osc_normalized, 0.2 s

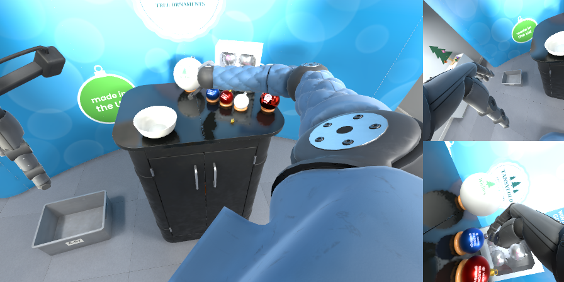R 544 -714 1047, 2 -65 -76, 82 -43 39, 0, tips 16 41 122, 24 51 125, 6 45 63, -14 43 56. L 427 -67 1233, 0 0 -100, -100 0 0, 96, tips 17 13 122, 29 -106 124, 6 -107 125, -18 -107 121. Head -54 44. Camera 80 -69 1473, 42 -58 -70, -81 -59 0

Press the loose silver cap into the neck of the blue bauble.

[-0.002, 0.003, 0.000, -0.009, -0.003, -0.001, 1.00, 0.000, 0.000, 0.000, 0.000, 0.000, 0.000, 0.000, 0.000, 0.000, 0.000, 0.000, 0.000, 0.000, 0.000, 0.000, 0.000, 0.000, 0.000, -1.00, 0.000, 0.000, 0.000, 0.000, 0.000, 0.000, 0.000, 0.000, 0.000, 0.000, 0.000, 0.000, 0.000, 0.000]
